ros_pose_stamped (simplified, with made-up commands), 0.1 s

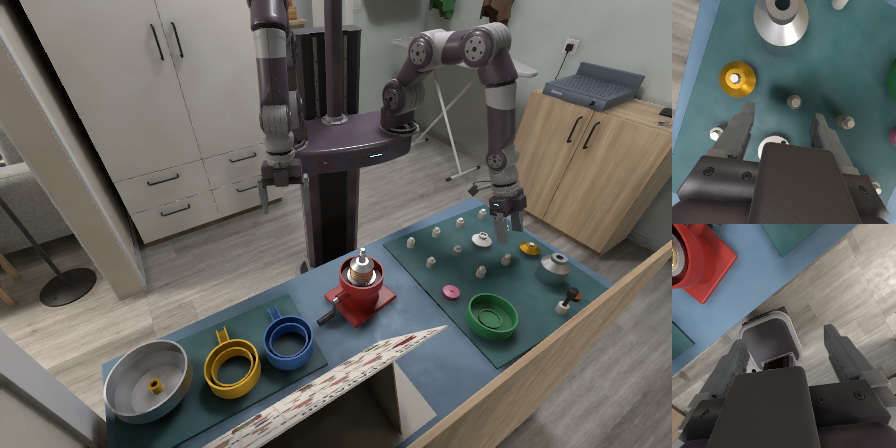R 310 -244 211, 14 -3 -99, -21 -98 0, 94. L 476 358 98, 38 15 -91, 38 -93 0, 70. Base. Camera 1025 -317 740, -74 21 -64, 29 96 -1
right_pose: {position: {x: 0.3098, y: -0.2435, z: 0.2109}, orientation: {x: 0.992, y: -0.104, z: 0.072, w: 0.008}}
right_gripper: {position: 0.0940}
left_pose: {position: {x: 0.4757, y: 0.3580, z: 0.0979}, orientation: {x: -0.960, y: -0.187, z: -0.205, w: 0.040}}
left_gripper: {position: 0.0696}
base: {forward: 0.0000, left: 0.0000, turn_left: 0.000}

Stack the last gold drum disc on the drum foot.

right_pose: {position: {x: 0.3098, y: -0.2436, z: 0.2109}, orientation: {x: 0.992, y: -0.104, z: 0.072, w: 0.009}}
left_pose: {position: {x: 0.4840, y: 0.4143, z: 0.0871}, orientation: {x: -0.949, y: -0.235, z: -0.204, w: 0.050}}
